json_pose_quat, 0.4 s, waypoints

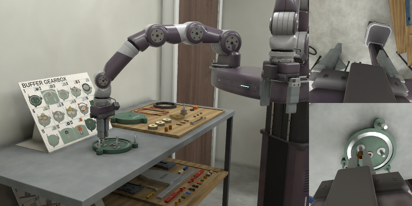R 584 -264 58, 0 0 -100, -87 -50 0, 14. L 248 341 274, 0 0 -100, 0 -100 0, 94. Base. Camera 980 1118 483, -40 -89 -20, -91 41 1
{"right": {"position": [0.584, -0.264, 0.058], "rotation": [0.000, 0.866, -0.500, 0.000], "gripper": 0.014}, "left": {"position": [0.248, 0.341, 0.274], "rotation": [0.000, -1.000, 0.000, 0.000], "gripper": 0.094}, "base": [0.000, 0.000, 0.000]}

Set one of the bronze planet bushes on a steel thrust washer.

{"right": {"position": [0.584, -0.265, 0.053], "gripper": 0.001}}
